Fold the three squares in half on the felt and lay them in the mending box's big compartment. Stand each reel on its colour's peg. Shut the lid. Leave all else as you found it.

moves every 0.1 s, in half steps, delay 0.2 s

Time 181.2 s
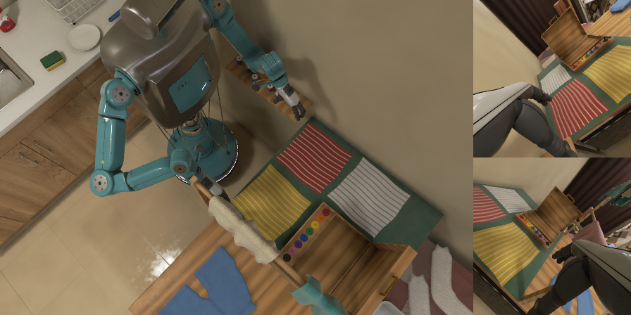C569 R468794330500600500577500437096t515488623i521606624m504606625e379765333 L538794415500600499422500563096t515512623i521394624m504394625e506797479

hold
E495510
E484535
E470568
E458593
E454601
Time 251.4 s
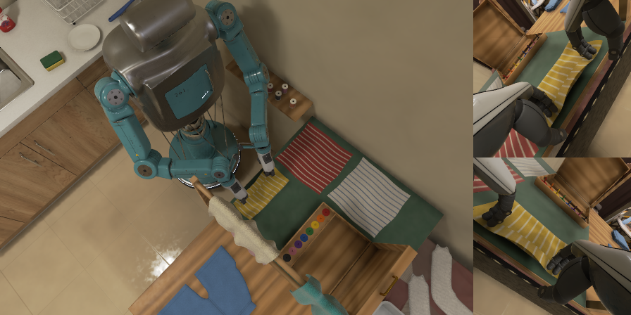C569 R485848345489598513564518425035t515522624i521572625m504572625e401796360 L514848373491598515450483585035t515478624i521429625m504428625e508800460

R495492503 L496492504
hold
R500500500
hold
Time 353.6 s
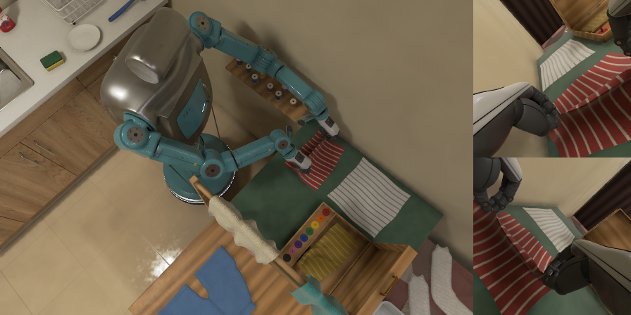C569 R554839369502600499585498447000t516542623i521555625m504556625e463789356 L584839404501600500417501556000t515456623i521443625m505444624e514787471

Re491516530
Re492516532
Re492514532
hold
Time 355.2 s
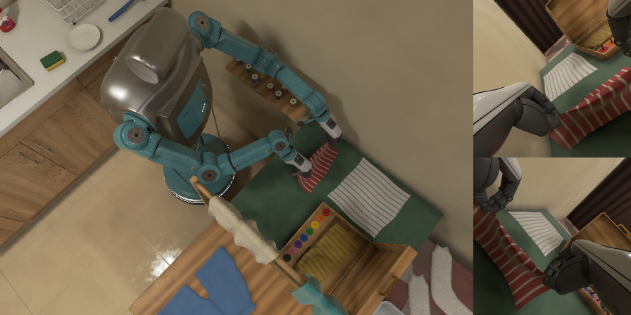C569 R552826360508600494582490444000t516542623i521555625m504556625e460791351 L584826393508600494420510559000t515456623i521443625m505444624e516784468

R500466470498502495500 L503466466495502493500
R504470465495502493500 L505470463495502493500
R507476462494502492500 L506476464495502493500
R508482464494502492500 L509482466494502492500
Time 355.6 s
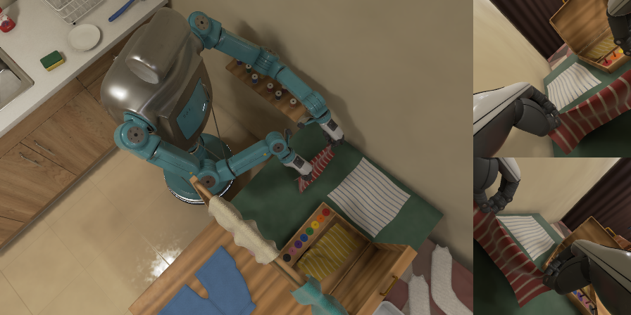C569 R553820354512599491581486443000t516542623i521555625m504556625e460789345 L584819387512599491421515559000t515456623i521443625m505444624e517782464

R509492470495502493500 L509492472495502493500
R509500476496502495500 L509498476498502495500
R511506480497502497500 L509504481498502495500
R511508484498502496500 L508508483497502497500
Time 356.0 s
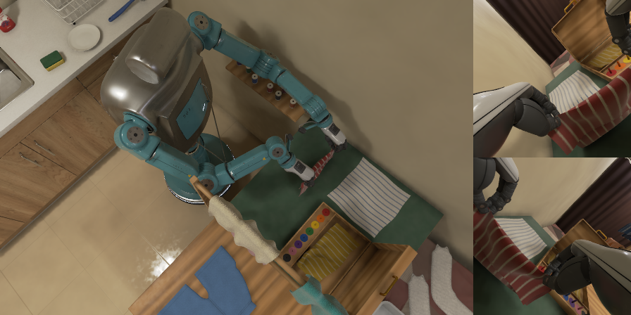C569 R555817346517598487579479442000t516542623i521555625m504556625e459789342 L587817380517598487423521560000t515456623i521443625m505444624e517780459

R505506491 L508508492
L504502498499502498500
hold
hold
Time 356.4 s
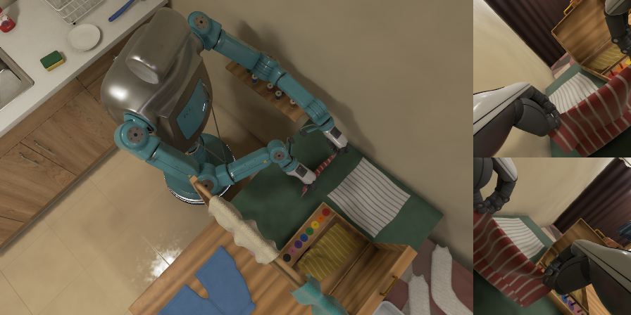C569 R556818345518598487578478442000t516542623i521555625m504556625e459789342 L588818378518597486424523561000t515456623i521443624m505444624e516780457

hold
hold
hold
hold
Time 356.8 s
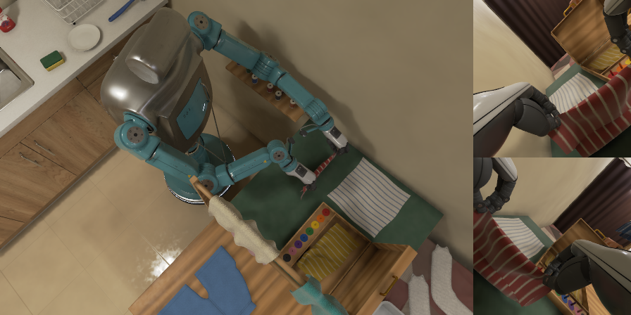C569 R556818345518598487578478442000t516542623i521555625m504556625e459789342 L588818378518597486424523561000t515456623i521443624m505444624e516780457

hold
hold
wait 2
R505488496497502499500 L505488496499500498500
R508478494497502497500 L508478492497500497500
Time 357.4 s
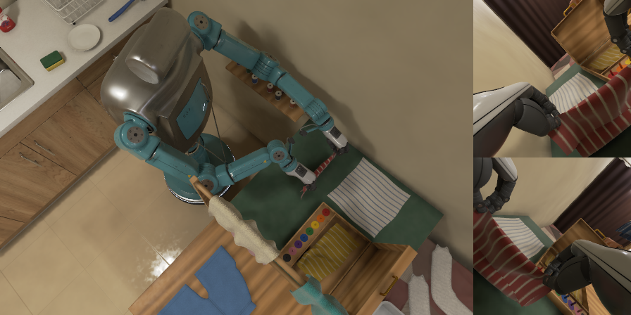C569 R556818345518598487578478442000t516542623i521555625m504556625e459789342 L588818378518597486424523561000t515456623i521443624m505444624e516780457

R508476494498502496500 L508476492497502497500
R507482495498502496500 L506482493498502496500
R503488497496500495500 L503488497498502496500
R501494497496500495500 L501494497497500497500
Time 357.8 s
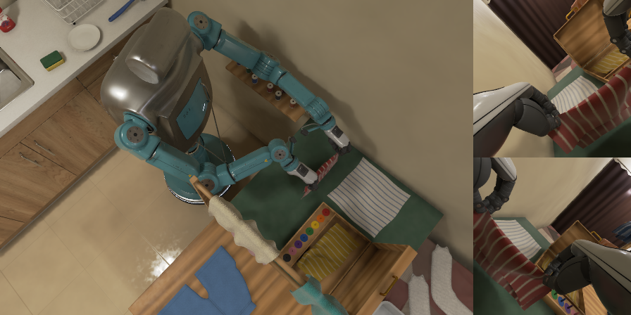C569 R558814343520597484577475441000t516542623i521555625m504556625e461787342 L589813377520597484425526561000t515456623i521443624m505444624e517778456

L500498500497500497500
hold
hold
hold
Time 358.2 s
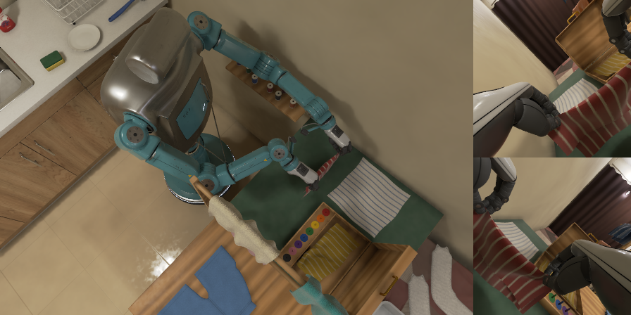C569 R558813343522596483576472442000t516542623i521555625m504556625e460787342 L589813376522596482426528561000t515456623i521443624m505444624e517779457

hold
hold
hold
hold
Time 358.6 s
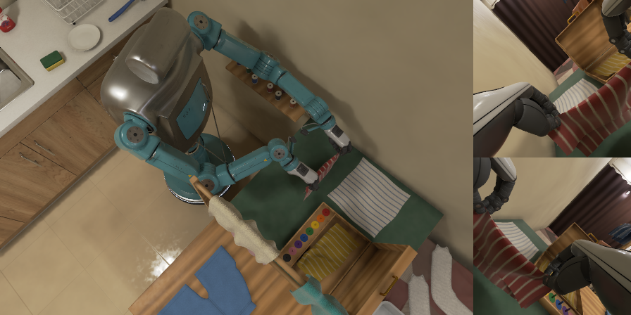C569 R558813343522596483576472442000t516542623i521555625m504556625e460787342 L589813376522596482426528561000t515456623i521443624m505444624e517779457

hold
hold
hold
hold
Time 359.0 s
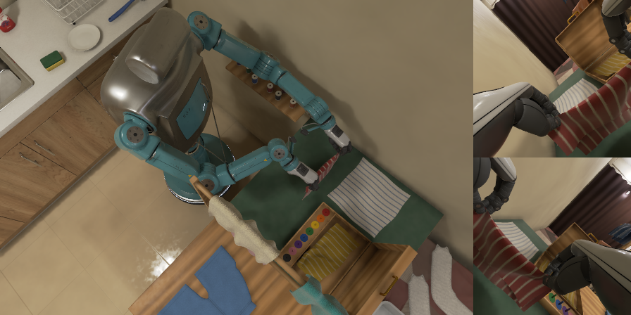C569 R558813343522596483576472442000t516542623i521555625m504556625e460787342 L589813376522596482426528561000t515456623i521443624m505444624e517779457

hold
hold
hold
hold
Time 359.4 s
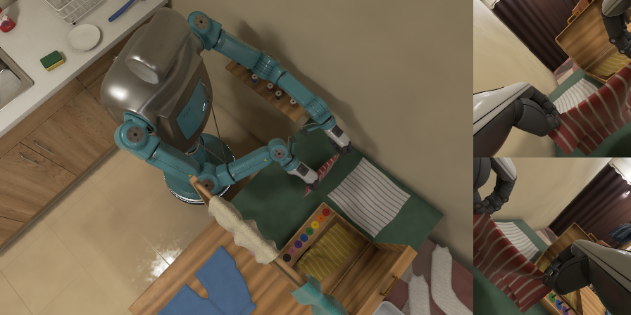C569 R558813343522596483576472442000t516542623i521555625m504556625e460787342 L589813376522596482426528561000t515456623i521443624m505444624e517779457

hold
R499504503501500502500 L499504503501500502500
R497510503 L497510503
R493516505501500502500 L494516507503500501500
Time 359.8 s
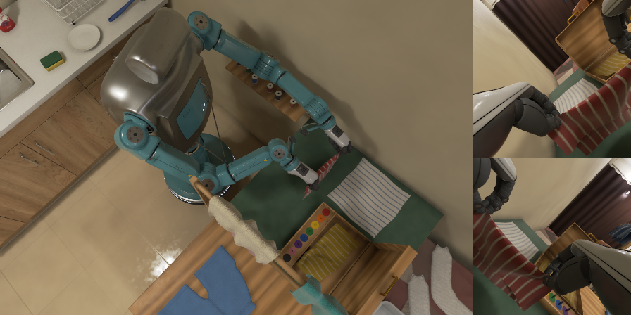C569 R558814343521596483577473441000t516542623i521555625m504556625e460787342 L589813377521596483426527561000t515456623i521443624m505444624e517779457

R490520507503500501500 L492520508503500501500
R489522509503500501500 L489522509502500504500
R488524512501500502500 L485524511
R482526514502500504500 L482528514501500502500
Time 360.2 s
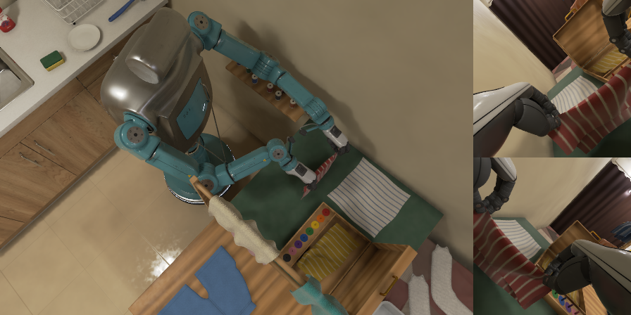C569 R556818345520597485577475441000t516542623i521555625m504556625e459789342 L587817378520597484425525561000t515456623i521443624m505444624e516781459

R479530516 L479532516503500501500e495518524
R477534517 L476532515503500503500
R475534518501500502500e482518499 L475534518
R473536518502500504500e482516499 L473536518501500502500
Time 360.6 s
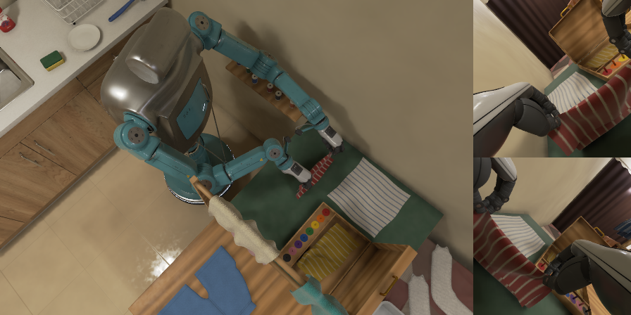C569 R552824348519597485577476441000t516542623i521555625m504556625e456793343 L583823382518597485425523562000t515456623i521443624m505444624e515785463

R471536519503500503500 L472536521502500504500
R473534518503502503500 L471534519
R475532518 L475534518503500503500
R477530517502500504500 L477532517
